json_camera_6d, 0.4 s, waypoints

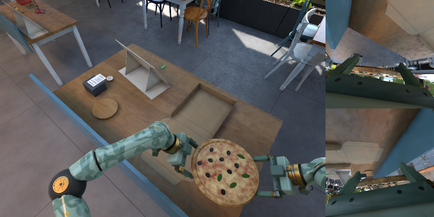R 332 250 622, -69 29 67, -24 77 -59, 110. L 123 203 651, 67 57 47, 25 -78 57, 110. Base. Camera 924, 0 -60 -80
{"right": {"position": [0.332, 0.250, 0.622], "rotation": [0.687, 0.563, 0.459, -0.242, 0.774, -0.586], "gripper": 0.110}, "left": {"position": [0.123, 0.203, 0.651], "rotation": [-0.695, 0.264, 0.668, 0.254, -0.779, 0.573], "gripper": 0.110}, "base": [0.000, 0.000, 0.000]}

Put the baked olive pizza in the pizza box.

{"right": {"position": [0.331, 0.250, 0.622], "rotation": [0.687, 0.563, 0.459, -0.242, 0.773, -0.586], "gripper": 0.110}, "left": {"position": [0.123, 0.204, 0.651], "rotation": [-0.696, 0.265, 0.667, 0.254, -0.778, 0.574], "gripper": 0.110}, "base": [-0.005, -0.023, 0.012]}
